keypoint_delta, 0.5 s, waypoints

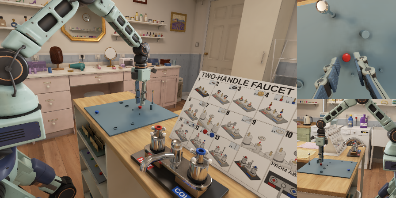R -36 308 901, 0 100 0, 64 -1 -77, 31. Base. Camera 362, 1 31 95, 100 -3 0

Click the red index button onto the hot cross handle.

R500519500500499502500499502 B500500500
